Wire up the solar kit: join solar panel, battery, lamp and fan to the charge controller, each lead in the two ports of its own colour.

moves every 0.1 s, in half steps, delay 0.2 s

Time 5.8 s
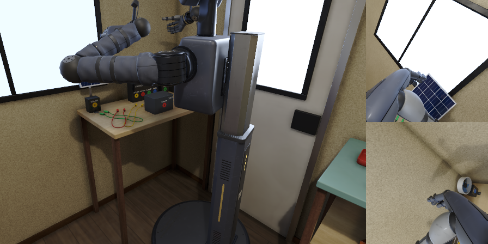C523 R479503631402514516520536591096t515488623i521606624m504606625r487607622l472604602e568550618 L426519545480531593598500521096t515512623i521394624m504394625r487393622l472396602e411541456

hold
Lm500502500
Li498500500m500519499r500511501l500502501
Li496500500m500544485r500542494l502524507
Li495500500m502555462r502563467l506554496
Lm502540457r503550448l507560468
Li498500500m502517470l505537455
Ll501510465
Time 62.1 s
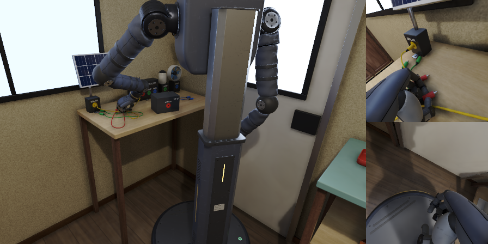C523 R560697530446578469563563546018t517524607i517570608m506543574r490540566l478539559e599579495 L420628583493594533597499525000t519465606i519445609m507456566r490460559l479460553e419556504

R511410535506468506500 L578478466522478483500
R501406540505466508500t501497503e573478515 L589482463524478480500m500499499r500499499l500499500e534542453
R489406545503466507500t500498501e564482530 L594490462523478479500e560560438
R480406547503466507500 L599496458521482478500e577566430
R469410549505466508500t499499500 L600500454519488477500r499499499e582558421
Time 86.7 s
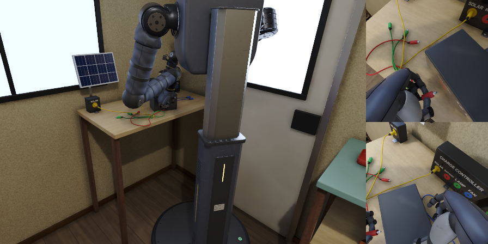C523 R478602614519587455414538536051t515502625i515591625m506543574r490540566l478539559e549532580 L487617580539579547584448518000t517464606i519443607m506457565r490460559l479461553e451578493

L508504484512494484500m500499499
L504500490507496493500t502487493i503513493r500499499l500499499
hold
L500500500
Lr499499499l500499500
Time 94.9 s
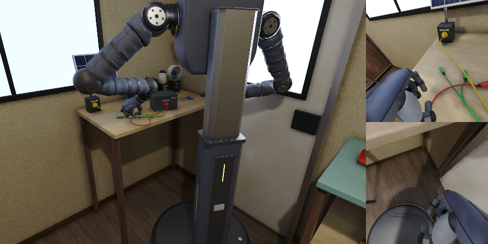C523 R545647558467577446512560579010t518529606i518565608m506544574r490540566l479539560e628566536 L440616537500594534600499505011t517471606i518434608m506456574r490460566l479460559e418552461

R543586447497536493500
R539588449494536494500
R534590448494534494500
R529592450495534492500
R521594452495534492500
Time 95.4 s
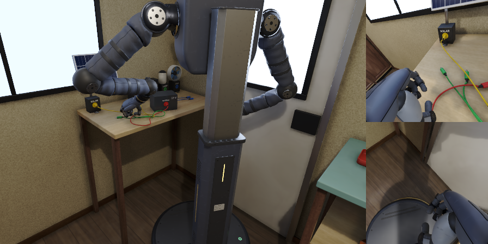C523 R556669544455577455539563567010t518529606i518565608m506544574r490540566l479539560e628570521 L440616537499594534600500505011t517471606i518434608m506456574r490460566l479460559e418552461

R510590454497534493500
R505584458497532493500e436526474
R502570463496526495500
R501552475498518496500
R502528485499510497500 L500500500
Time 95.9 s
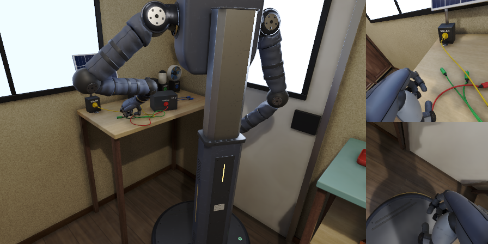C523 R560693532447578466560562550010t517529606i518565608m506544574r490540566l479539560e615577510 L440616537499594534600500505011t517471606i518434608m506456574r490460566l479460559e418552461

hold
hold
hold
B501500499
B508500490
B521500474
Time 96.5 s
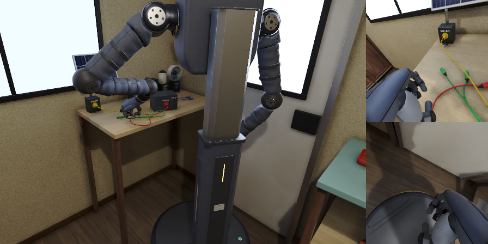C523 R560698530446578469564562545010t518529606i518565608m506544574r490540566l479539560e608579509 L440616537499594534600500505011t517471606i518434608m506456574r490460566l479460559e418552461

R501502503 B534499457
L500502512 B540498448
B537498452
B527499467
hold
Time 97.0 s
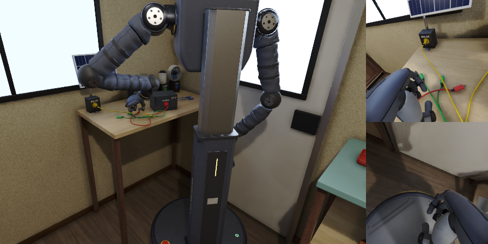C523 R562698539443579475569562538010t518529606i518565608m506544574r490540566l479539560e608579513 L444616559502594534600500494011t517471606i518434608m506456574r490460566l479460559e414552486

L499496487
hold
hold
hold
hold
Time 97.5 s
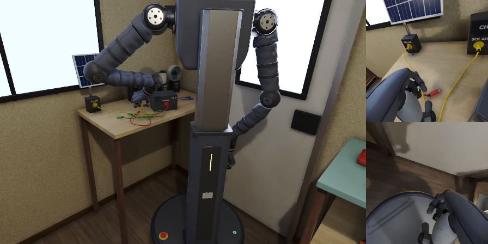C523 R564698544442578479571562534010t517529606i518565608m506544574r490540566l479539560e608579515 L447616570504594534599500488011t517471606i518434608m506456574r490460566l479460559e413552499

hold
hold
L487502499
L477506503
L472508504
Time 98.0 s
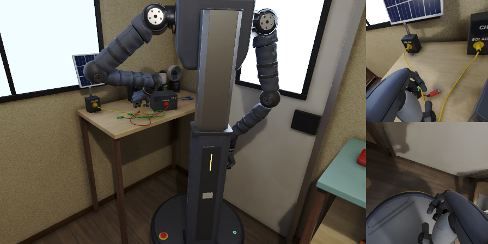C523 R564698544442578479571562534010t518529606i518565608m506543574r490540566l479539560e608579515 L447616571504594534599500488011t517471606i518434608m506456574r490460566l479460559e413552499

L475506503
L485504500
hold
L500500500
hold
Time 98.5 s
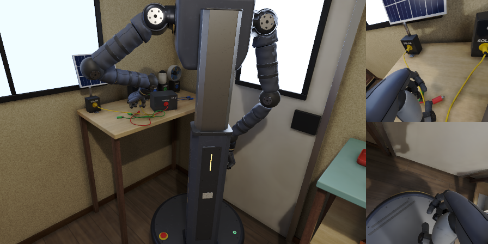C523 R564698544442578479571562534010t518529606i518565608m506544574r490540566l479539560e608579515 L441618571504594534599500488011t517471606i518434608m506456574r490460566l479460559e410548499

L499502502
L500514506
L501528513
L501540518500498500500
L501546518
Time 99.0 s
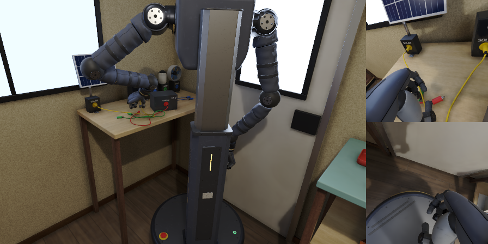C523 R564698544442578479571562534010t518529606i518565608m506543574r490540566l479539560e608579515 L441619572504594534599500488011t517471606i518434608m506456574r490460566l479460559e410549499

L500538511
L501528503e508510506
L501516498
hold
hold
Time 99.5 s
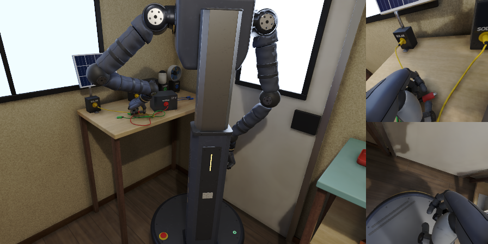C523 R564698544442578479571562534010t518529606i518565608m506544574r490540566l479539560e608579515 L441629575504594534599500489011t517471606i518434608m506456574r490460566l479460559e415555501

Lm500500501
Lt500499500i500501500r500499501
Lt500495500i500505500
L500504500l500501501
L499506502i500505500
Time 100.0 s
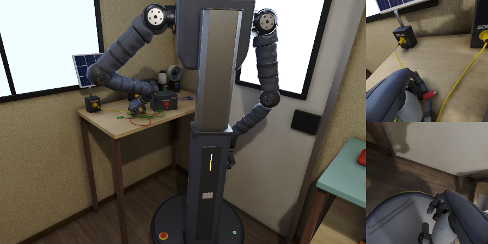C523 R564698544442578479571562534010t517529606i518565608m506544574r490540566l479539560e608579515 L441629575504594534599500489010t517471606i518435608m506456575r490460566l479460559e415555501

Li501505500
L497508501t500499500i501505500
Lt500501500i500501500
Lt501490495i502511494m500500498r500500498l500499498
Lt502479488i504520486m500500497r500500497l501500497
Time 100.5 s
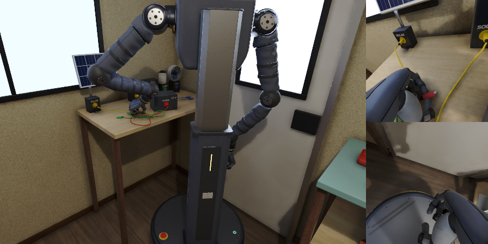C523 R564698544442578479571562534010t517529606i518565608m506543574r490540566l479539560e608579515 L441629575503594534599501489003t517467606i519441608m506456575r490460566l479461560e415555501

Lt504473481i506525480m500500497r500500497l501500497
Lm500500497r500500497l501499497
Lt504474482m500500497r500500497l501499497
Lt504474482i506524481m500500497r500500497
Li506525481m500500497r500500497l500500498
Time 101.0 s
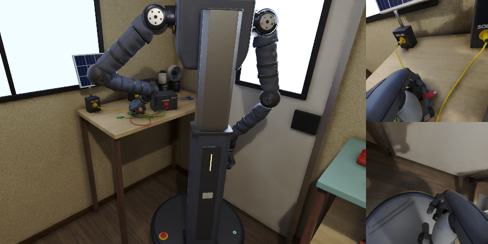C523 R564698544442578479571562534010t518529606i518565608m506544574r490540566l479539560e608579515 L441630575503594534599501489000t518464605i519444607m506456571r490460563l479461556e415555501

hold
Lt504474481m500500497r500499497l500500498
hold
L498506499500500500500m500500497l500499499
hold
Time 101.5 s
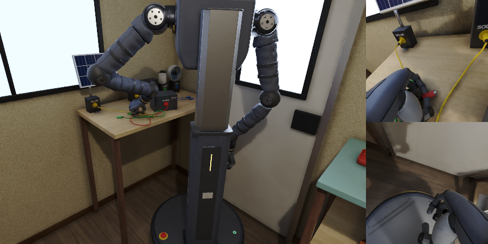C523 R564698544442578479571562534010t518529606i518565608m506544574r490540566l479539560e608579515 L441630575504594534599500489000t518464605i519443607m506456567r490460558l479460553e415555501

Lm500499497r499499499l500499499
hold
hold
Lr500498499l500499500
hold
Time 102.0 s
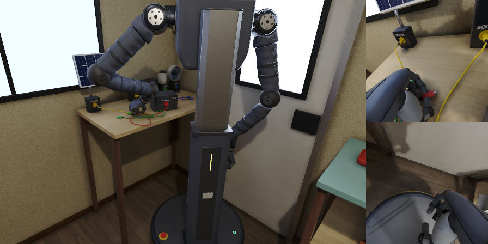C523 R564698544442578479571562534010t517529606i518565608m506543574r490540566l479539560e608579515 L441630575503594534599501489000t518464605i519443607m506455563r490458556l478459551e415555501

hold
hold
L498484499500498500500
L497460503503494503500
L493436517508488508500
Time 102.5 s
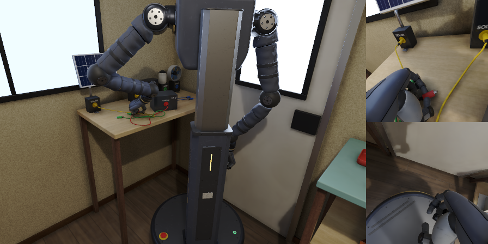C523 R564698544442578479571562534010t518529606i518565608m506544574r490540566l479539560e608579515 L441630575503594534599501489000t518464605i519443607m506455562r490457556l478458551e415555501

L491426527509482510500e503508519
L490418539508478512500t504474480i506526479e510518532
L488416549507476514500e520528545
L491422559505474515500e532536559
L495434569503472514500e548546572
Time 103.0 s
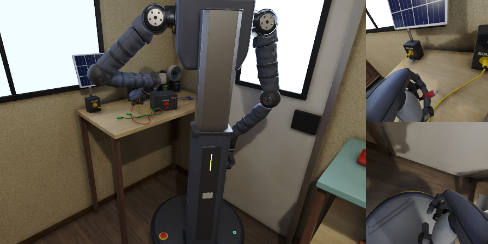C523 R564698544442578479571562534010t517529606i518565608m506544574r490540566l479539560e608579515 L439613580493592539600508501000t518464606i519443608m506455562r490457556l478458551e415556504

L504464584502470512500e596574566
L510498591500470511500e634586564
L514522592494470508500e637566578
L513530594492470508500e618534596
L514526597492470508500e608510611
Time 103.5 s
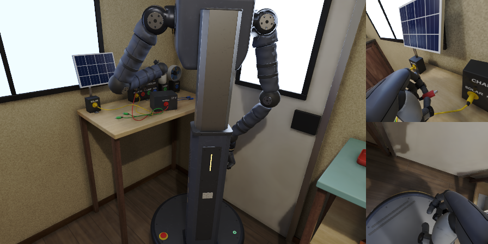C523 R564698544442578479571562534010t517529606i518565608m506544574r490540566l479539560e608579515 L437600597475589537595517524000t518463606i519443608m506455562r490457556l478458551e435571521

L517522596491470507500e601490617
L529522577490470503500e597476607
L541526552490474503500e587470588
L541526526491480501500e569474559
L533520509494486500500e550482536
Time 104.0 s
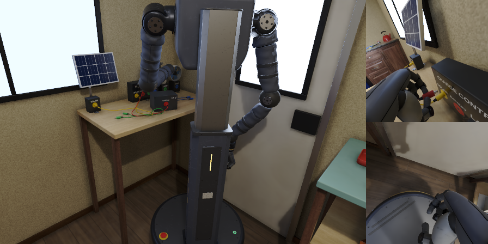C523 R564698544442578479571562534010t518529606i518565608m506544574r490540566l479539560e608579515 L441606622461590520584526548000t518463606i519443608m506455562r490457556l478458551e464573549

L517512501
L504504500500498500500
hold
L500500500
L500502500
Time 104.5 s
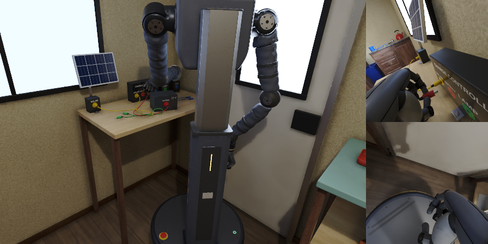C523 R564698544442578479571562534010t517529606i518565608m506544574r490540566l479539560e608579515 L449611626458590509576529558000t518463606i519443608m506455562r490457556l478458551e475569558

L499510502499494497500
L497518503500488496500e500486522
L494526508499484493500e495478533
L492530510499480491500e494470541
L489528511499480491500e497466544
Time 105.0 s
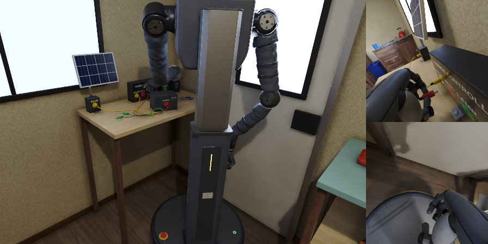C523 R564698544442578479571562534010t517529606i518565608m506544574r490540566l479539560e608579515 L449614627459591507573528562000t517463606i519443608m506455562r490457556l478458551e475568560

L488520513501484492500e497464540
L488512513e498474532
L486504514501496498500
L489500511
L492498510
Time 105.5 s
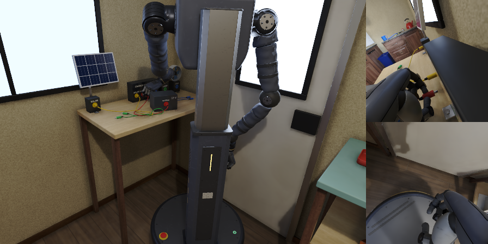C523 R564699544442578479571562534010t518529606i518565608m506544574r490540566l479539560e608579515 L446620629464593502566524571000t517463606i519443608m506455562r490457556l478458551e474559570

L493500506
L493500506
L495500507
L495500507
L492500508
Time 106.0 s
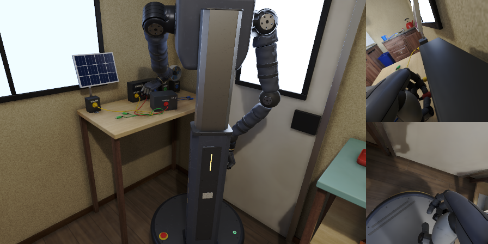C523 R564698544442578479571562534010t517529606i518565608m506544574r490540566l479539560e608579515 L444620632464593501566524571000t517463605i519443608m506455562r490457556l478458551e474556574

L492500508
hold
hold
L494500508500498500500
L493500512502492501500
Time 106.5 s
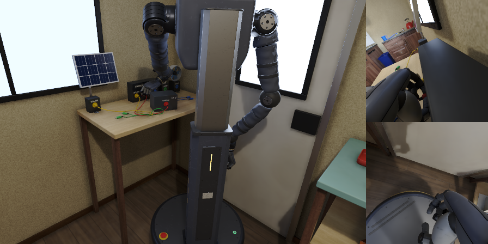C523 R564698544442578479571562534010t518529606i518565608m506543574r490540566l479539560e608579515 L443620632464593501566524572000t517463605i519443608m506455562r490457556l478458551e474554576

L492500514502490501500e516418561
L492498510502492501500e518414557
L491494505e512448533
Le503484510
hold
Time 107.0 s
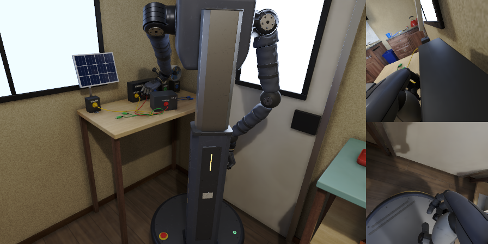C523 R564698544442578479571562534010t518529606i518565608m506544574r490540566l479539560e608579515 L443620633464593500561524576000t516463605i519442608m506455562r490457556l478458551e477541585

L491498505500500500500
L494498504e496502500
hold
hold
hold
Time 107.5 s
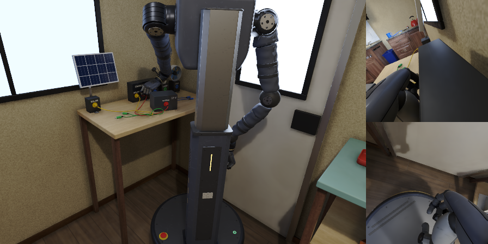C523 R564698544442578479571562534010t517529606i518565608m506544574r490540566l479539560e608579516 L443620633463593500561524576000t516463605i519443608m506455562r490457556l478458551e478539586

hold
Le492516492
L494498504e485532485
L492498503502498501500e483532482
L490498503
L490498503500500500500
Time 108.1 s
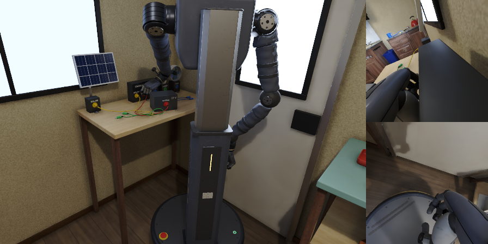C523 R564698544442578479571562534010t517529606i518565608m506544574r490540566l479539560e608579515 L443620633463593500560524576000t516463605i519443608m506455562r490457556l478458551e477542584

hold
hold
L490498504
L489498506e508470518
L489496506t507474481e503478514
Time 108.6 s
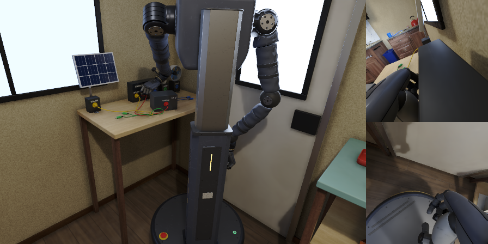C523 R564698544442578479571562534010t517529606i518565608m506544574r490540566l479539560e608579515 L442620633463593500560524576000t515463605i519443608m506455562r490457556l478458551e475545582

Le494502500
L490496504
hold
hold
L490498503498510499500
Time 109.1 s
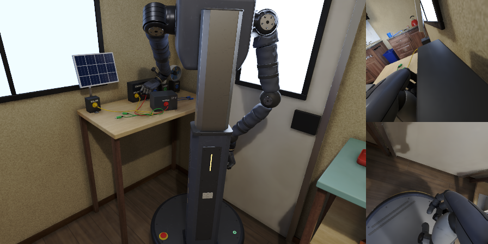C523 R564698544442578479571562534010t518529606i518565608m506544574r490540566l479539560e608579515 L442619633464593500560524576000t515463605i519443608m506455562r490457556l478458551e476543584

L492496499496518498500
L493496495497522497500
L495496496497524497500
L496496494497522497500
L498498495
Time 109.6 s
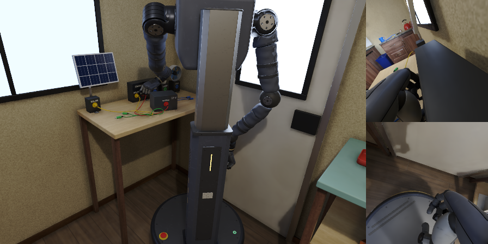C523 R564698544442578479571562534010t518529606i518565608m506544574r490540566l479539560e608579515 L442619633466594502569524568000t516463606i519443608m506455562r490457556l478458551e470555575

L497498497498504499500
L497498497
hold
R501496498t500499500i500501500 L497498497500504500500t503481488i504519488
R502486494501500498500 L495496496498512499500t501495498i501505498
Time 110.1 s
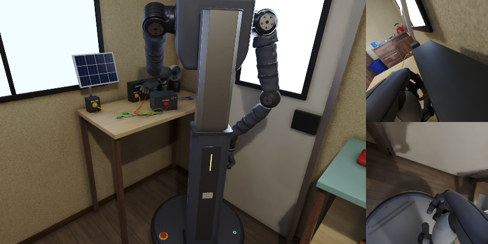C523 R564699544442578479571562534010t518529606i518565608m506544574r490540566l479539560e608579515 L442619633467594504575524562000t518464606i519443608m506455562r490457556l478458551e467559570

R506478492503500497500 L494496498497520497500t500501500i500499500
R503474493503502497500 L492498499495522496500t500502499i500498500
R505466487503502497500 L492500499495520496500t500502499i500496500
R514444477507502494500 L494500498499512497500t499503499i499494500m500500501r500501501l500500501
R522424463510502491500 Lt499505499i499494499m500501505r500502504l501502503
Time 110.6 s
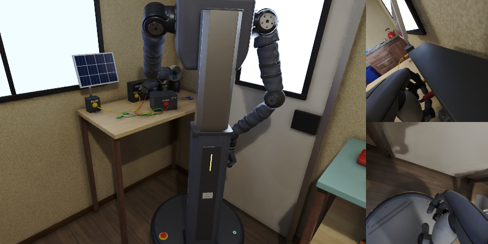C523 R565695543443580480572560534011t517528606i518566608m506543574r490540566l479539560e611578511 L442619633470595505582523552003t518467607i519442608m506455562r490457556l478458551e464562566

R525412456510502491500e559454431 L499498497500502500500t499505500i499496500m500502507r500501503l501503504
R525406454512504492500e557448435 L502494496m500502508r500501506l500501504e492498499
R525404456513504490500e550444436 L509476495t500499500m500500506l500500503e485500494
R520406461511504489500 L510460487500502496500m500500504l500500503
R512416470510502491500 L501458472499504491500r500500502e491528459
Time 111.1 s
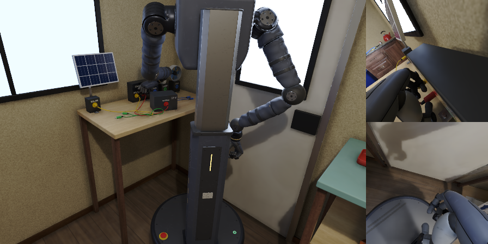C523 R571672533449585489578551537011t517528606i518566608m506544574r490540566l479539560e625568495 L441618632471596506585523547012t517473606i518435608m506457571r490459561l478460556e462563564

R505424476509502493500 L484462459498504488500m500500502r500500502l500500502e515544441
R499424487509502493500 L471470445496504488500r500500502e523548429
R484416502510504491500 L454480427497506486500l501500501e499544418
R467412521510504491500 L444494410498508484500r500501501e476538406
R450414538511502489500 L445504402496510483500l501501501e466530399
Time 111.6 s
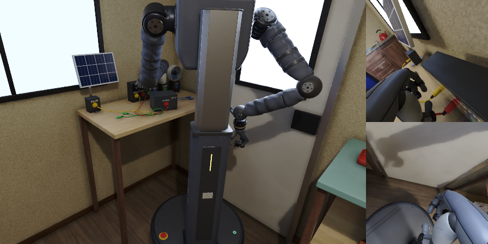C523 R574653527456590497582542540011t517528606i518566608m506544574r490540566l479539560e632556483 L440609624479598506588516544010t517471606i517435608m506457574r490459565l478460559e461571553

R442420547511502489500 L458512398496510483500e477524398
R442420547511504489500 L475518397496510483500
R445418544511504489500 L493522396496510483500
R448416541511502489500e433536500 L508524395496510483500
R444424546513502490500e426540513 L521522396497510481500
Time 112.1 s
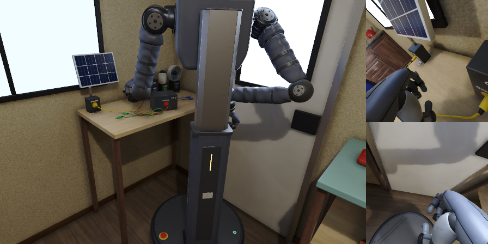C523 R561628538465593508587529540011t517528606i518566608m506544574r490540566l479539560e622560479 L429611596497600504594501535010t517471606i517435608m506457574r490460566l479461560e455579526

R437442558513504490500e411546526 L533520399497510481500
R431464569511504489500e399550541 L542518403496510483500
R429488577511502489500e402548555 L544516403496510483500
R430504581510502491500e408540562 L547514402496512483500
R432516582512502492500e415532569 L545512402498512484500e503460393
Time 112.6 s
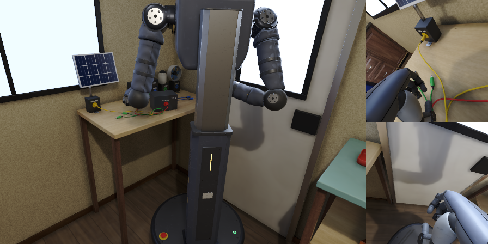C523 R546613554475595519590516540011t517528606i518566608m506544574r490540566l479539560e600571483 L437616568514599501596487526010t517471606i517435608m506457574r490460566l479461560e457578497

R434520581513504490500e436530588 L544512399498512484500e498448393
R438518576510502491500e456528612 L539512399496512483500e507440395
R447512567508502492500e469520613 L537516399496512483500e511432399
R459502552507502494500e475512591 L535520400498512484500e510424402
R473494534506502496500e481504561 L530528400498512484500e507418410
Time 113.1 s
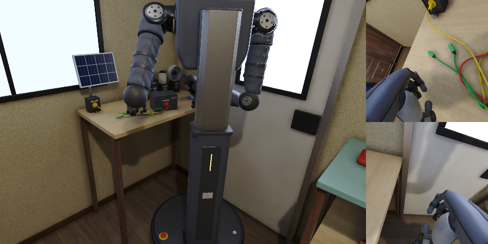C523 R529617575484595529592504539011t517528606i518566608m506544574r490540566l479539560e581580505 L449619541528596497595473516010t517471606i517435608m506457574r490460566l479461560e460567469

R486494514e490500529 L525538402498512484500e504418426
R495498502 L523552408498514484500e500426442
L522566416497514486500e497444460
R502500501 L521578429499514487500e491466479
L522588442499514487500
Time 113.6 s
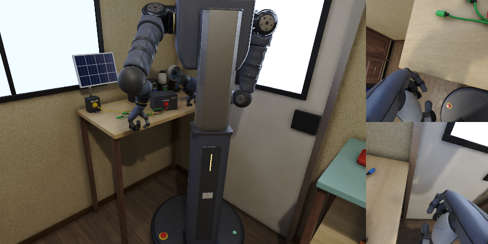C523 R523616581487594532593500538011t517528606i518566608m506544574r490540566l479539560e576581519 L456628518540591492592461507010t517471606i517435608m506457574r490460566l479461560e461547447

L519594454499514487500
L521600465497514486500
L519602475499514487500
L519604484499514487500e483548541
L520606489499514487500e482554549
